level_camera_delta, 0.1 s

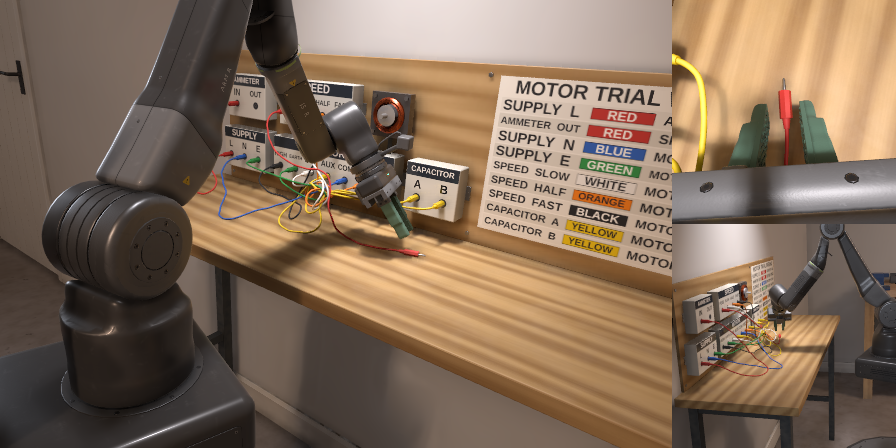R 146 313 852, 54 82 -20, -35 0 -94, 24. Base. Camera 1187, 2 34 94, 100 -5 0

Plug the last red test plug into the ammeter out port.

R505516498500501500500 B500500500
